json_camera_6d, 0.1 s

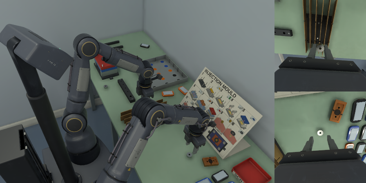R 269 277 1145, 1 74 67, 41 61 -68, 48. L 41 60 1268, 0 74 67, 42 61 -68, 27. Base. Camera 1058, 0 -74 -67
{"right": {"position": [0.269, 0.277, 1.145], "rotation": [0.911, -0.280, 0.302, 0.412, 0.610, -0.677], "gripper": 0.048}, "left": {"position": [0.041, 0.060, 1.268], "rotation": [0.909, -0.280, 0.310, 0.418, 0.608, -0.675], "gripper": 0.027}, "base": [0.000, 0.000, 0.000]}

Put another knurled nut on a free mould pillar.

{"right": {"position": [0.269, 0.282, 1.150], "rotation": [0.911, -0.281, 0.301, 0.412, 0.610, -0.677], "gripper": 0.048}, "left": {"position": [0.041, 0.060, 1.268], "rotation": [0.909, -0.280, 0.310, 0.418, 0.609, -0.675], "gripper": 0.000}, "base": [0.000, 0.000, 0.000]}
